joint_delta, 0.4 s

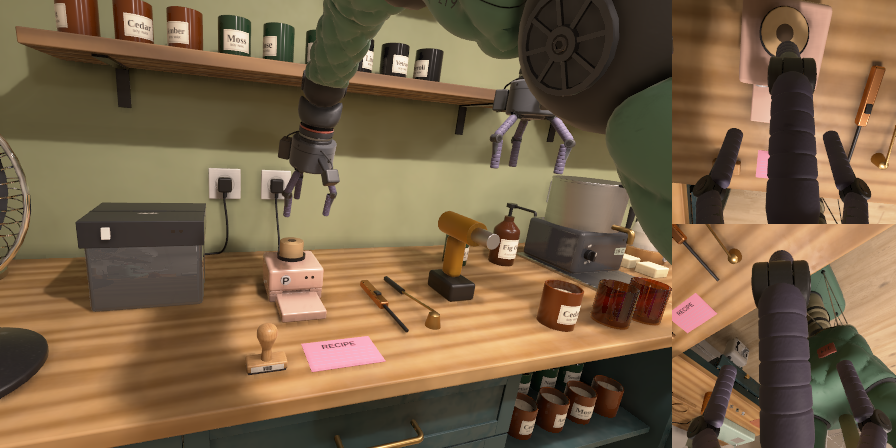R joints -20 20 11 82 -19 76 26, 528 -89 323, 0 0 -100, 0 -100 0, 102. L joints 1 40 7 62 -26 55 44, 728 252 209, 29 4 -96, 56 -81 14, 82. Torso joints 267. Camera 23 420 369, 91 -31 -26, -31 -95 7

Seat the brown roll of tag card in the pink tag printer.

L499495500505501504501500
